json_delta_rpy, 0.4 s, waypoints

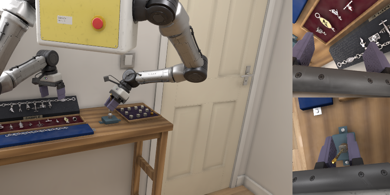R 295 12 83, -42 49 -77, 76 65 0, 24. L 202 258 133, 2 -11 -99, 28 96 -10, 94. Base. Camera -922 -379 567, 93 16 -32, 20 -98 8

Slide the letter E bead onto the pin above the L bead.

{"right": {"position": {"x": 10.5, "y": -9.6, "z": 94.9}, "rotation": {"roll": 0.2, "pitch": 0.2, "yaw": -0.6}, "grip": 0.28}, "left": {"position": {"x": 0.2, "y": -0.2, "z": 0.1}}, "base": {"forward": 0.0, "left": 0.2, "turn_left": 0.0}}
